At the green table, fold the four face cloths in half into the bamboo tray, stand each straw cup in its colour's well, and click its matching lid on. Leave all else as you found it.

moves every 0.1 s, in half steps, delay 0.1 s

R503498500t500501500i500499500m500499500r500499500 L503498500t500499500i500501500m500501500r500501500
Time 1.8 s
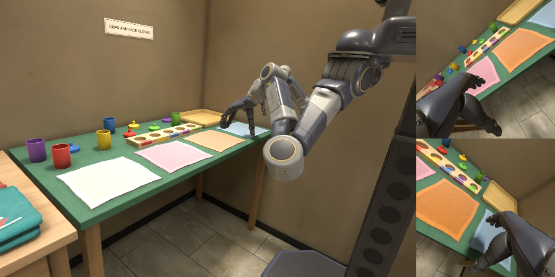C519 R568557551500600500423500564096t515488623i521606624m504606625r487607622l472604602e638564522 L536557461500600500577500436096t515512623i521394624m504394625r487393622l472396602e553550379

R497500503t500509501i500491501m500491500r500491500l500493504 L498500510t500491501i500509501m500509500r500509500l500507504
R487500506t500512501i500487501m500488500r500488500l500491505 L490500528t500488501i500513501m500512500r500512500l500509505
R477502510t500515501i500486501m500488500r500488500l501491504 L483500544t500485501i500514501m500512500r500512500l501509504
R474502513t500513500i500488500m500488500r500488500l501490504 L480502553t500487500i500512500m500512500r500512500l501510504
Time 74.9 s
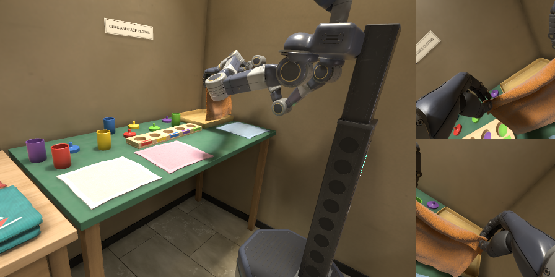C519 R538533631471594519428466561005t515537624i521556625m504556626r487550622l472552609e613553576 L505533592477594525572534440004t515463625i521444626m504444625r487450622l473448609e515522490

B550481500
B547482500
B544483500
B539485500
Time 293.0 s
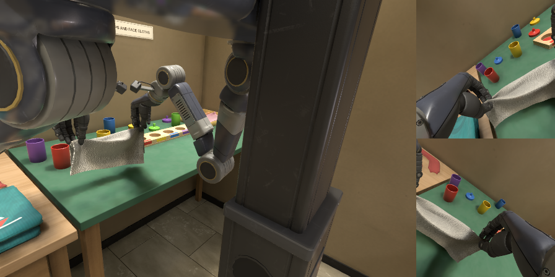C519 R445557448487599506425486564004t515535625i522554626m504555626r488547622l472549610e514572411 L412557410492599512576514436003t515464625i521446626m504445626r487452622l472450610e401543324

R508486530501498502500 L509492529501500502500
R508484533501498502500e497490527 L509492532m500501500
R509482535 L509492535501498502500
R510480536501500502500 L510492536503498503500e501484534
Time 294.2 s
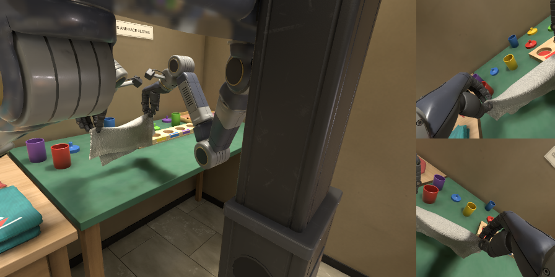C519 R448549467484598508424483563004t515535625i522554626m504555625r488547622l472549610e511567422 L416554428489598514576517438003t515464625i521446626m504446626r487452622l472450610e403536341

hold
hold
hold
R500498497 L500498497
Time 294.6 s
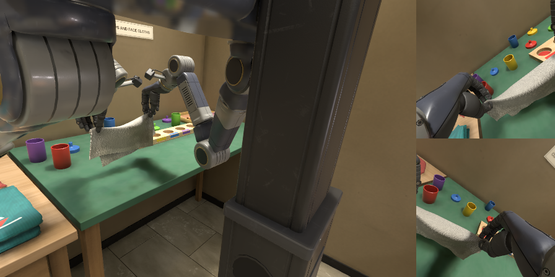C519 R448549467484598508424483563004t515535625i522554626m504555625r488547622l472549610e511567422 L416554428489598514576518438003t515464625i521446626m504446626r487452622l472450610e403536341

hold
hold
R502498496
hold
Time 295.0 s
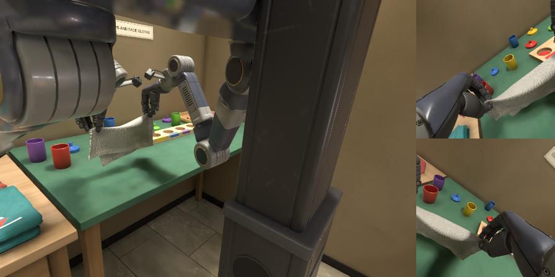C519 R448549466484598508424483563004t515535625i522554626m504555625r488547622l472549610e511567422 L416554428489598514576518438003t515464625i521446626m504446626r487452622l472450610e403536341

hold
R500498497500498500500
L500500497
hold
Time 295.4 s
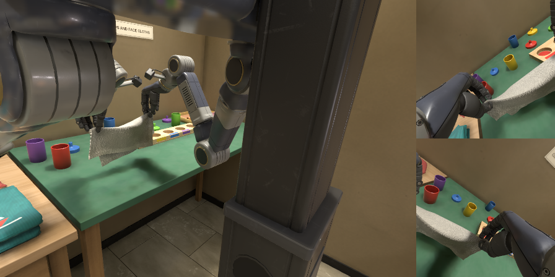C519 R448549466484598507424483562004t515535625i522554626m504555625r488547622l472549610e511567422 L416554428489598514576518438003t515464625i521446626m504446626r487452622l472450610e403536341

B501497500
R502498499 B502492500
B503486500
B504480500
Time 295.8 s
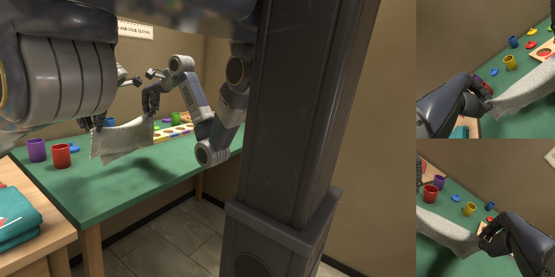C519 R449548469484598508424483562004t515535625i522554626m504555625r488547622l472549610e512567425 L417554430489598515576518438003t515464625i521446626m504446626r487452622l472450610e405537344

B505475500
B507470500
B508466500
B509461500
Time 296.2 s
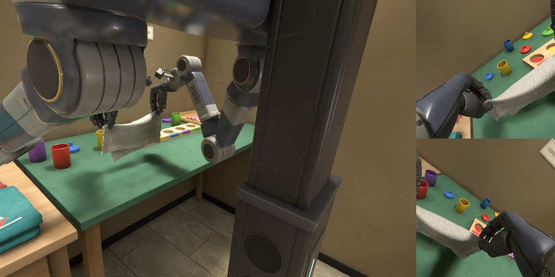C519 R456548481484598508424483562004t515535625i522554626m504555625r488547622l472549610e518567437 L423554442489598514576518438003t515464625i521446626m504446626r487452622l472450610e411537355

B510457500
B511453501
B511449501
B512445500
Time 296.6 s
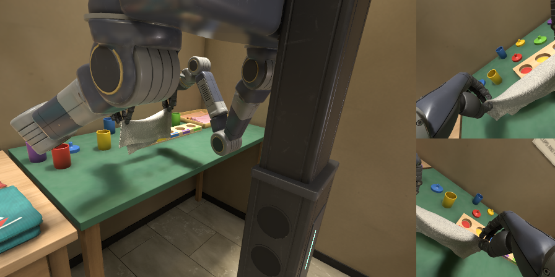C519 R463549497484598508424483562004t515535625i522554626m504555625r488547622l472549610e525567451 L431554458489598514576518438003t515464625i521446626m504446626r487452622l472450610e417537369

B513442500
B514439500
B515436500
B515434500
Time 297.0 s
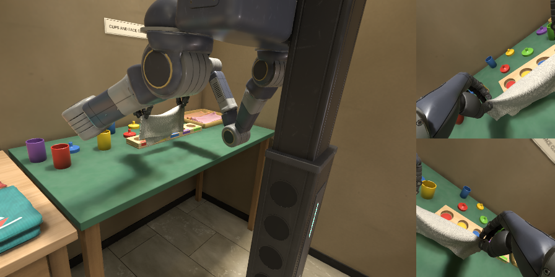C519 R477549524484598508424483562004t515535625i522554626m504555625r488547622l472549610e540567481 L445554486489598514576518438003t515464625i521446626m504446626r487452622l472450610e432537399

B515433500
B515432500
B516430500
B516430501
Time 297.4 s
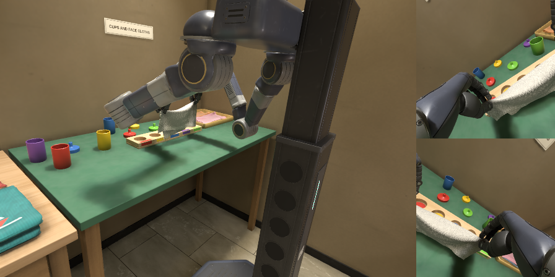C519 R491549552484598507424483562004t515535625i522554626m504555625r488547622l472549610e554567509 L459554514489598514576518438003t515464625i521446626m504446626r487452622l472450610e446537427

B516430501
B516431500
B515431500
B515433500
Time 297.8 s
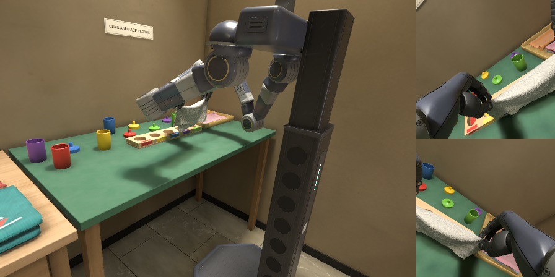C519 R505549581484598507424483562004t515535625i522554626m504555625r488547622l472549610e568567537 L473554542489598514576517438003t515464625i521446626m504446626r487452622l472450610e461537455

B515434500
B515436500
B514439500
B513442500
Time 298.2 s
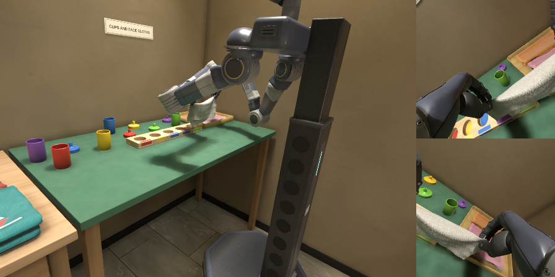C519 R518549607484598507424483562004t515535625i522554626m504555625r488547622l472549610e581567563 L486554569489598514576517438003t515464625i521446626m504446626r487452622l472450610e474537481

B512445500
B511448501
B511452501
B510457500
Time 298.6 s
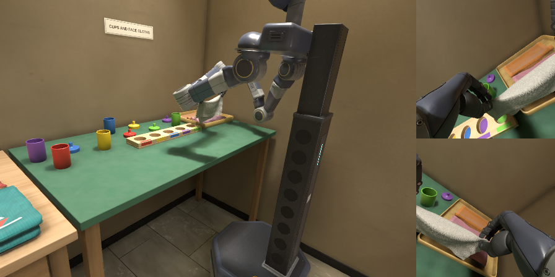C519 R529549628484598507423483562004t515535625i522554626m504555625r488547622l472549610e591567585 L496554589489598514577518438003t515464625i521446626m504446626r487452622l472450610e484537502

B509461500
B508466500
B507471500
B505476500
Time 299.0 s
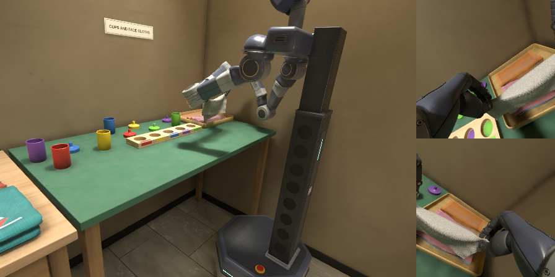C519 R536549643484598507424483562004t515535625i522554626m504555625r488547622l472549610e598567599 L503554604489598514576517438003t515464625i521446626m504446626r487452622l472450610e491537516

B504480500
B503486500
B502491500
hold
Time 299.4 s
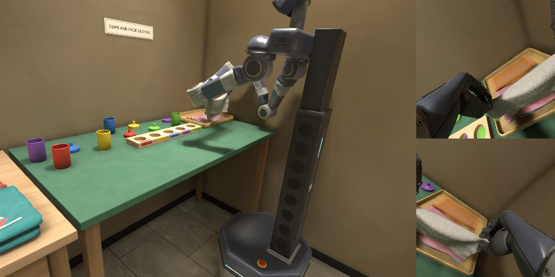C519 R539549649484598507424483562004t515535625i522554626m504555625r488547622l472549610e601567605 L507554610489598514576517438003t515464625i521446626m504446626r487452622l472450610e494537523

hold
hold
hold
hold
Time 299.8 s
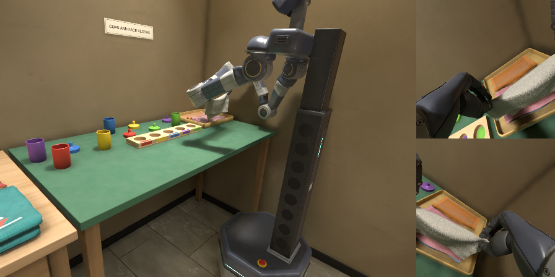C519 R539549648484598507423483562004t515535625i522554626m504555625r488547622l472549610e602567605 L506554610489598514577518438003t515464625i521446626m504446626r487452622l472450610e495537523

hold
hold
hold
hold
hold
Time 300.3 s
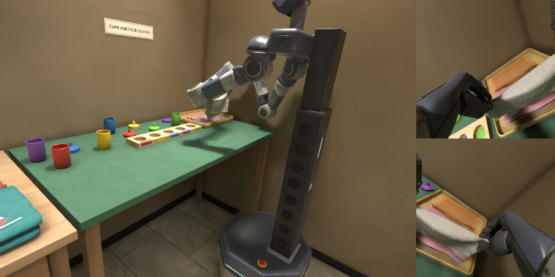C519 R539549649484598507424483562004t515535625i522554626m504555625r488547622l472549610e602567605 L506554610489598514576518438003t515464625i521446626m504446626r487452622l472450610e495537523

hold
B497500500
B490500500
B480501500
B470503500
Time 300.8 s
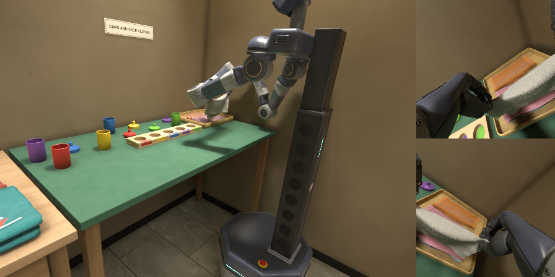C519 R540549648484598507423483562004t515535625i522554626m504555625r488547622l472549610e603567604 L507554609489598514577517438003t515464625i521446626m504446626r487452622l472450610e496537522

B461504500
B454504500
B447505500
B442505500
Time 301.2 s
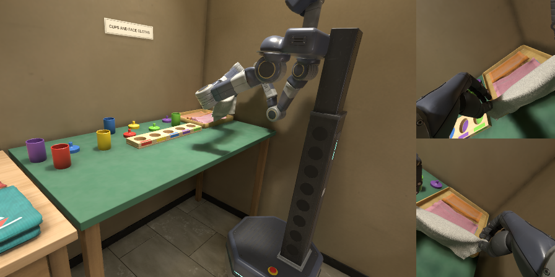C519 R554548634484598507424483562004t515535625i522554626m504555625r488547622l472549610e619567588 L522554595489598514576518438003t515464625i521446626m504446626r487452622l472450610e512537506

B438505500
B435506500
B433506500
B434506500
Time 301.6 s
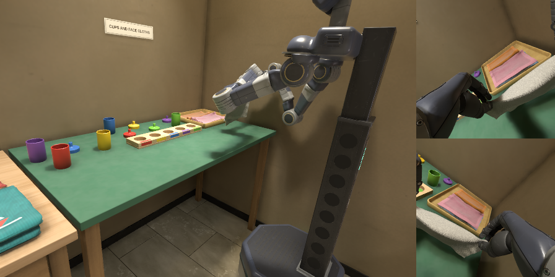C519 R575549614484598507424483562004t515535625i522554626m504555625r488547622l472549610e640567568 L542554576489598514576518438003t515464625i521446626m504446626r487452622l472450610e533537486

B436506500
B439506500
B443505500
B450504500
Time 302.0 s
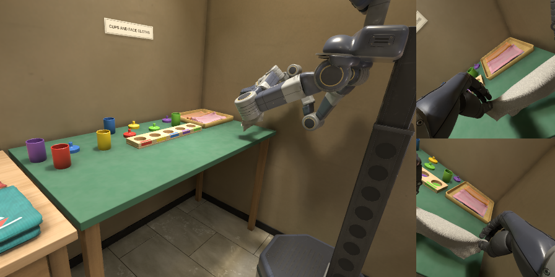C519 R595549594484598507424483562004t515535625i522554626m504555625r488547622l472549610e659567549 L562554556489598514576518438003t515464625i521446626m504446626r487452622l472450610e552537467

B457504500
B465503500
B474502500
B484501500
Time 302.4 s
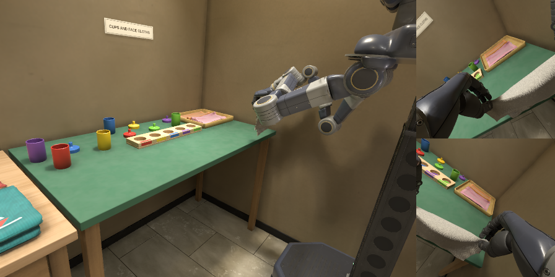C519 R607548583484598507424483562004t515535625i522554626m504555625r488547622l472549610e669567539 L574554544489598514576518438003t515464625i521446626m504446626r487452622l472450610e562537457

B493501500
hold
hold
hold
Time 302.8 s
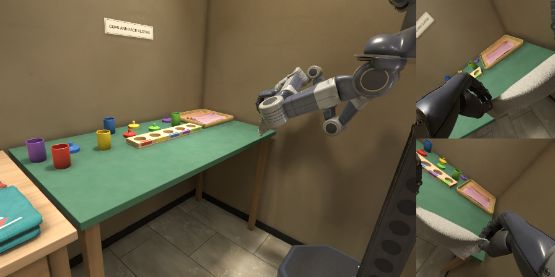C519 R609549580484598507424483562004t515535625i522554626m504555625r488547622l472549610e672567536 L577554541489598514577517438003t515464625i521446626m504446626r487452622l472450610e565537454

hold
hold
hold
hold
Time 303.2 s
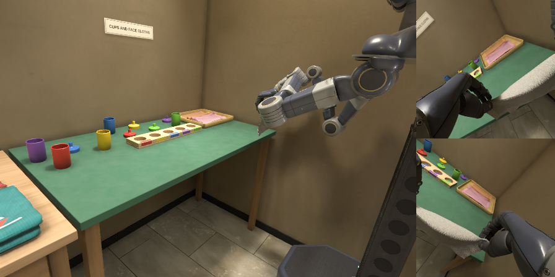C519 R610548580484598507424483562004t515535625i522554626m504555625r488547622l472549610e672567536 L577554541489598514576518438003t515464625i521446626m504446626r487452622l472450610e565537454

hold
hold
hold
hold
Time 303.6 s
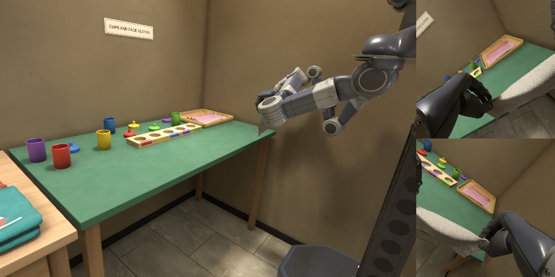C519 R610549580484598507423483562004t515535625i522554626m504555625r488547622l472549610e672567536 L577554541489598514576517438003t515464625i521446626m504446626r487452622l472450610e565537454

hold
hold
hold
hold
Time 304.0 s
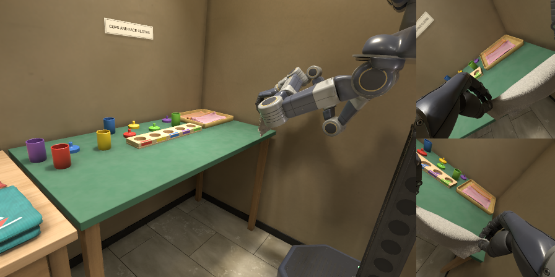C519 R610549580484598507424483562004t515535625i522554626m504555625r488547622l472549610e672567536 L577554541489598514576518438003t515464625i521446626m504446626r487452622l472450610e565537454

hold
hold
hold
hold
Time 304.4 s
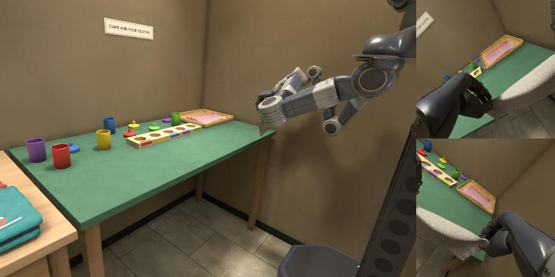C519 R610549580484598507424483562004t515535625i522554626m504555625r488547622l472549610e672567536 L577554541489598514576518438003t515464625i521446626m504446626r487452622l472450610e565537454

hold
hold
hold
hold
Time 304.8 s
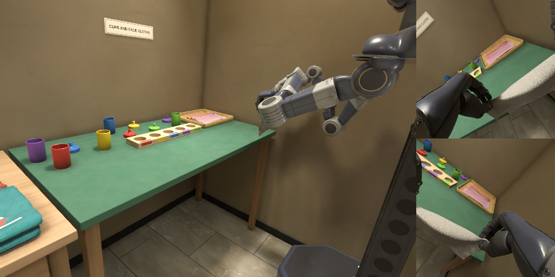C519 R610549580484598507424483562004t515535625i522554626m504555625r488547622l472549610e672567536 L577554541489598514576518438003t515464625i521446626m504446626r487452622l472450610e565537454

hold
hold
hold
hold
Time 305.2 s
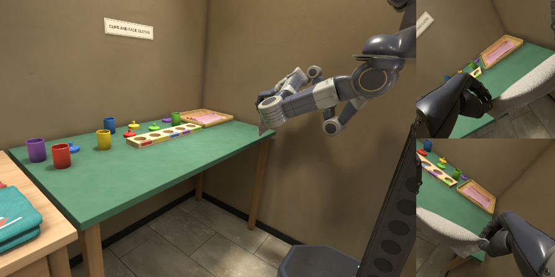C519 R610549580484598507424483562004t515535625i522554626m504555625r488547622l472549610e672567536 L577554541489598514576518438003t515464625i521446626m504446626r487452622l472450610e565537454

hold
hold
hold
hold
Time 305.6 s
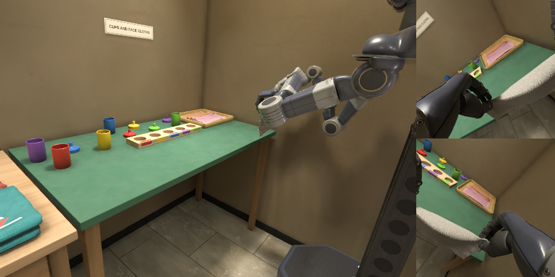C519 R610549580484598507424483562004t515535625i522554626m504555625r488547622l472549610e672567536 L577554541489598514576518438003t515464625i521446626m504446626r487452622l472450610e565537454

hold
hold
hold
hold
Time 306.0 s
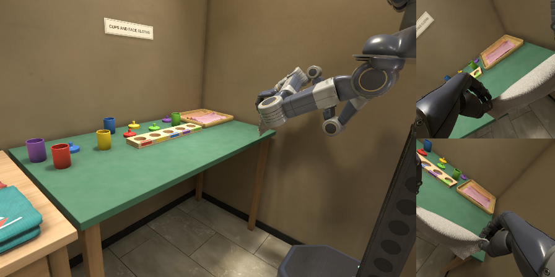C519 R610549580484598507424483562004t515535625i522554626m504555625r488547622l472549610e672567536 L577554541489598514576518438003t515464625i521446626m504446626r487452622l472450610e565537454

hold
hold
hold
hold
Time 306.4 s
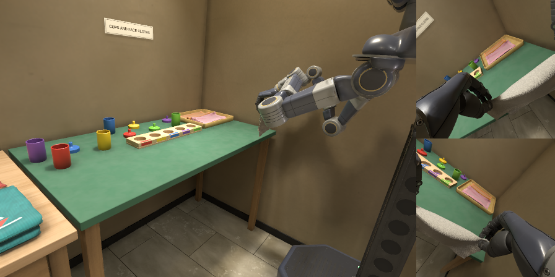C519 R610549580484598507424483562004t515535625i522554626m504555625r488547622l472549610e672567536 L577554541489598514576518438003t515464625i521446626m504446626r487452622l472450610e565537454

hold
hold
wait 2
R500504497 L502500499
R500512497 L502502499
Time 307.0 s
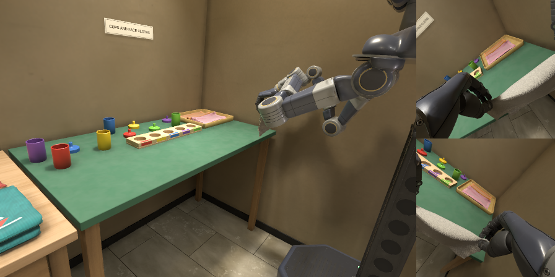C519 R610549580484598507424483562004t515535625i522554626m504555625r488547622l472549610e672567536 L577554541489598514576518438003t515464625i521446626m504446626r487452622l472450610e565537454

R500516497 L500504497
R502518499 L500504497
R502520499 L502504499
R500520497 L502506499
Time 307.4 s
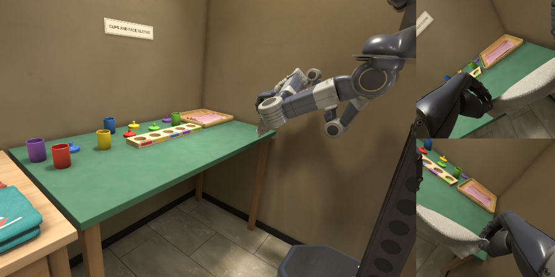C519 R610553580484598507423483562004t515535625i522554626m504555625r488547622l472549610e674569533 L577555541489598514576517438003t515464625i521446626m504446626r487452622l472450610e565537454

R500522497 L500508497
R499522498 L499508498
R499524498 L500508500
R499526498499500498500 L500510500499500498500
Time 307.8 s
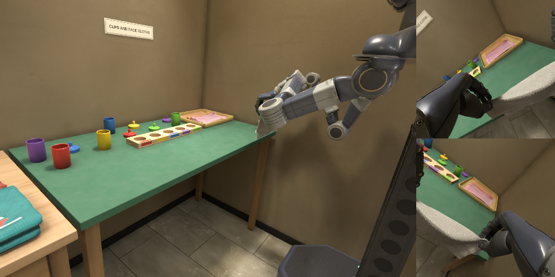C519 R609559580484598507423483562004t515535625i522554626m504555625r488547622l472549610e677571529 L577557542489598514576518438003t515464625i521446626m504446626r487452622l472450610e566538453

R500528500 L500512500
R500528500 L500514500
R500528500 L499514498499500498500
R497528500499500498500 L497514500
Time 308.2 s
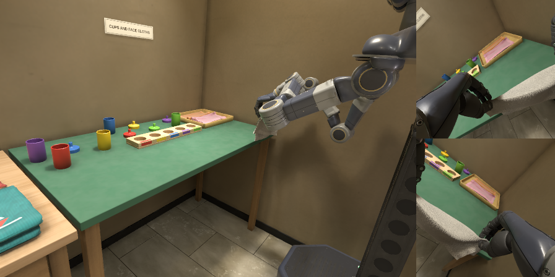C519 R609565580485599507423484562004t515535625i522554626m504555625r488547622l472549610e679573525 L577561542490599513577516438003t515464625i521446625m504446626r487452622l472450610e566540453

R497530500 L497514500500500497500
R497532500 L497516500
R497532500499500498500 L498518501499500498500
R497534500 L498520501499500498500
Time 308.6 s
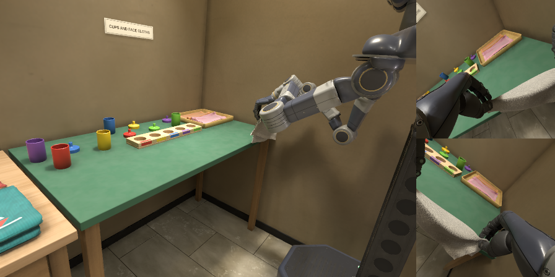C519 R608573581486599505423486562004t515535625i522554626m504555625r488547622l472549610e681574522 L576565542492599512577514438003t515464625i521446625m504446626r487452622l472450610e567541452

R497536503499500496500 L498522501497500497500
R497538503498500494500 L496524501496500495500e499500498
R494532502496500495500 L495522504496500495500
R493524504496500495500 L490520506496500495500
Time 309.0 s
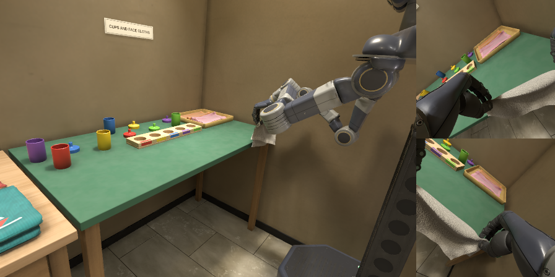C519 R607580581489599503423489563004t515535625i522554626m504555625r488547622l472549610e682574521 L575569543494599510577511437003t515464625i521446625m504446626r487452622l472450610e567542451

R488514511496500495500t500503499 L485516513496500495500
R482510516496500495500 L478510517498500494500
R477508520496500495500 L473508521498500494500
R476506518497500497500 L470508523496500495500i500502500
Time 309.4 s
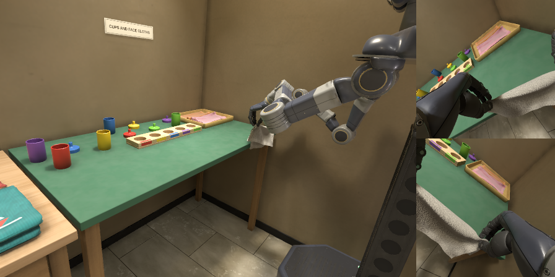C519 R603584585493600500422495563004t515535625i522554626m504554625r488547622l472549610e678573526 L570573547499600507578505437003t515464625i521446625m504446626r487452622l472450610e568541453

R479506516497500497500 L473510524497500497500
R485506513496500495500 L475514520497500497500
R486506512496500495500 L478516517496500495500t500497499r500501500l500501500
R485506510498500494500 L478516517498500494500i500502499
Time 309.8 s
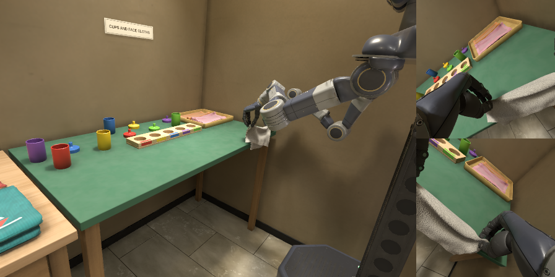C519 R600586588496600497422499563004t515535625i521553626m504554625r488547622l472549610e675571529 L565576552502600504578501437003t515464625i521446626m504446626r487452622l472450610e568540456

R487506509498500494500 L478518517496500495500
R488506508496500495500 L479520516496500495500e502486517
R489508509497502497500 L482518516m500501500
R489506509497502497500 L481518514497500497500
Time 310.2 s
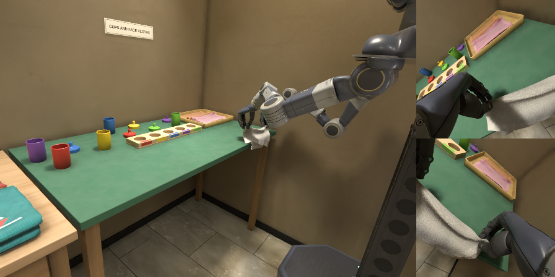C519 R597587590500600494422504563004t515535625i521553626m504554625r488547622l472549610e672569533 L560580555506600501578496437002t515464625i521446626m504446626r487453622l472451610e569538459

R490506506496500495500 L482518513496500495500
R490504506496500495500 L482516513498500494500
R490506506497500497500 L485516513499500496500
R491506508497500497500 L485516510497500497500
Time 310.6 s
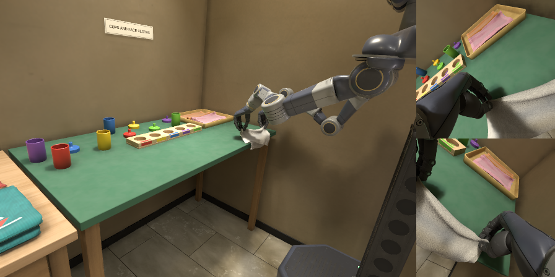C519 R594589593504600491423508563004t515535625i521553626m504554625r488547622l472549610e669566537 L556585559510600498577491437002t515464625i521446626m504446626r487453622l472451610e571536464

R492504507497500497500 L485514510497500497500
R491504505497500497500 L485514510
R491504505 L489514509499500498500
R493504504499500498500 L488514508
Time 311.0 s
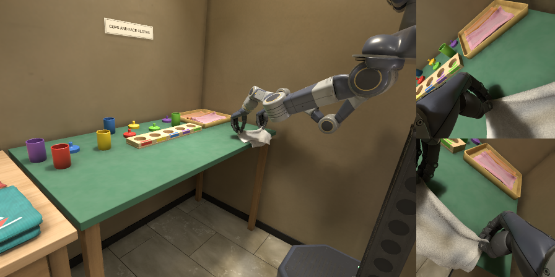C519 R592591594506599489423512563004t515534625i521553626m504554625r488547622l472549610e667564539 L553589562512599496577488437002t515464625i521446626m504446626r487453622l472451610e573534468

R494504505499500498500 L488512508499500498500
R494504505500500497500 L490510506
R493504504500500497500 L492510507499500498500
R494504502499500498500 L493510504
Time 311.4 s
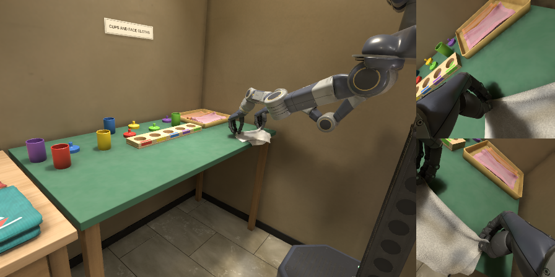C519 R590592596508599488423513563004t515534625i521553626m504554625r488547622l472549610e665563540 L550591564513599495577487438002t515464625i521446626m504446626r487453622l472451610e575533470

L496504501
hold
hold
hold
R499498498501500502500r500501500 Lr500499500l500499500
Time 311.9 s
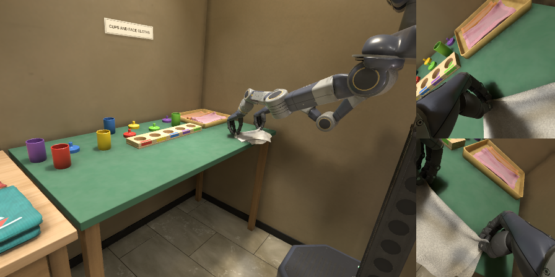C519 R590592596508599488423514563004t515534625i521553626m504554625r488547622l472549610e664562541 L550592565513599495577486438002t515464625i521446626m504446626r487453622l472451610e576532472

Rt500498500i500504501m500506501r499508501l498507501 L499498498501500502500t500503500i500495501m500494500r499492501l498494501
R500498500503500503500t500488500i500517501m500517501r499522501l497520502 L499498498503500503500t500514500i500483501m500487500r499481501l498481502
R498498501504500505500t500481500i500523500m500521500r498532501l499527500 L500498497504500505500t500520500i500480500m500476500r500472500l499474500
R498496501504500505500t500483499i499517499m500514499r500523499l501520499 L502496499504500505500t500518500i499483499m500481500r501480499l501479499
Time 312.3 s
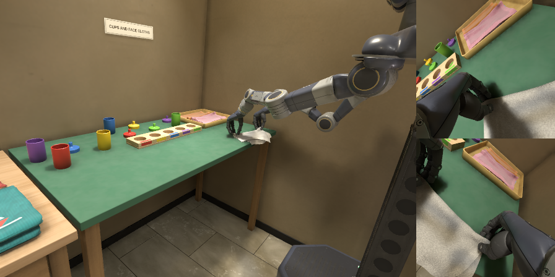C519 R589593596506599489423512563022t515528625i522563627m504565626r486562623l470563611e665562540 L549592565512599496577488438020t515472625i521436627m504437626r486440623l470438611e576533472

R497496500504500505500i499512498m500510499r501511498l502510499 L500496500504500505500i500488499m500488500r501490499
R497498500504500505500r502503499l502507499 L500498500504500505500r500493499l502492499
R500498500504500505500i500503500 L500498497504500505500i500497500
R500496500 L500496497503500503500
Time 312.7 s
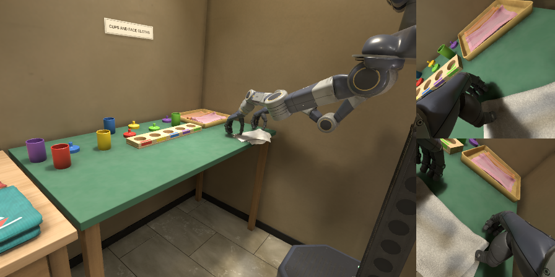C519 R589592597502600492423507563050t515514624i521579625m504579625r488579622l472581610e666564539 L549592565508600499578493437050t515486625i521421625m504421626r487421622l472419610e575534470

R499496498503500503500 L500496497503500503500
R499498498
hold
hold
